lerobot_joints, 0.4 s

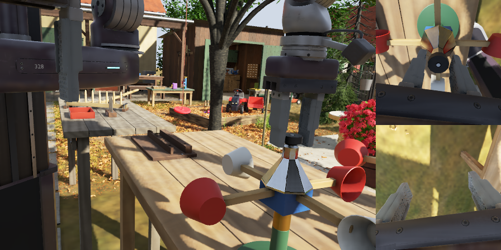R joints 13 0 26 125 0 29 10, 317 -249 322, 0 0 -100, 39 92 0, 94. L joints -15 41 22 74 0 44 147, 515 70 244, -1 1 -100, -74 -67 1, 40. Torso joints 907. Base. Camera 569 -396 349, -45 87 -21, 89 46 5
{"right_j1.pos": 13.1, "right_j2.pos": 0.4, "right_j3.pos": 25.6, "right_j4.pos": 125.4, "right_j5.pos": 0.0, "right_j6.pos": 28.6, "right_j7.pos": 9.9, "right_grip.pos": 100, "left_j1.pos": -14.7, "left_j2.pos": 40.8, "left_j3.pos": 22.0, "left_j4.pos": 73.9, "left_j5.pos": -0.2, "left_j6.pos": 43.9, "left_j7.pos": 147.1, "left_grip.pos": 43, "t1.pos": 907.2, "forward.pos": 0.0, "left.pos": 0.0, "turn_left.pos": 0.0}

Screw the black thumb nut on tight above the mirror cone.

{"right_j1.pos": 13.1, "right_j2.pos": 0.4, "right_j3.pos": 25.6, "right_j4.pos": 125.5, "right_j5.pos": 0.0, "right_j6.pos": 28.6, "right_j7.pos": 9.9, "right_grip.pos": 100, "left_j1.pos": -14.6, "left_j2.pos": 40.5, "left_j3.pos": 22.2, "left_j4.pos": 74.2, "left_j5.pos": -0.1, "left_j6.pos": 43.6, "left_j7.pos": 145.6, "left_grip.pos": 0, "t1.pos": 907.3, "forward.pos": 0.0, "left.pos": 0.0, "turn_left.pos": 0.0}
